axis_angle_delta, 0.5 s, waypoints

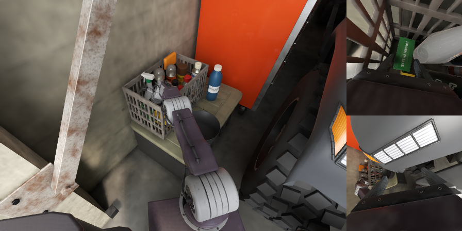R 330 40 895, 26 64 -72, 59 -70 -40, 110. L -91 788 453, -34 30 -89, 70 72 -2, 64. Camera -50 79 1216, 10 64 -76, 99 -15 0

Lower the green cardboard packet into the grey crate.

right position: 0.0 0.0 0.0; rotation: 0.84 0.55 0.04 0.1
left position: 3.0 -2.9 18.9; rotation: -0.92 -0.27 0.29 0.1
